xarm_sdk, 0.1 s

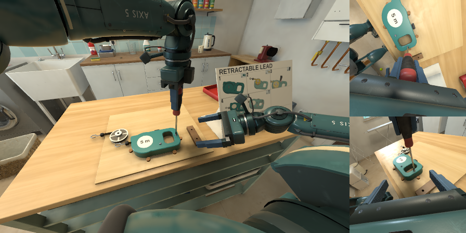R 338 -225 107, 51 77 -39, 83 -56 -1, 110. L 407 -162 194, 0 0 -100, 72 -69 0, 29. Base. Camera 108 -32 395, 73 -30 -62, -38 -93 0
right.set_servo_cartesian([337.8, -224.7, 107.3, -178.9, -67.3, 55.2])
right.set_gripper_position(850)
left.set_servo_cartesian([406.7, -161.7, 193.8, 179.9, 0.0, 46.1])
left.set_gripper_position(222)
base.move(0.0, 0.0, 0.0)

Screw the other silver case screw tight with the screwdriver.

right.set_servo_cartesian([338.2, -224.8, 107.3, -178.8, -67.3, 55.1])
left.set_servo_cartesian([407.4, -160.8, 189.8, 180.3, 0.3, 17.3])
left.set_gripper_position(3)
